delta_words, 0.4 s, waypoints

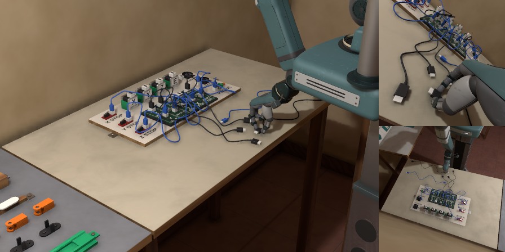R 214 853 1512, -2 100 -1, -68 -1 73, 5, tips 15 32 123, 16 61 124, 7 43 73. Base. Camera 867, 0 49 87, 100 1 0

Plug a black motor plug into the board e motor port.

R down 1 tipaway 0 open 12t499492502i499509502m499500501 B500500500
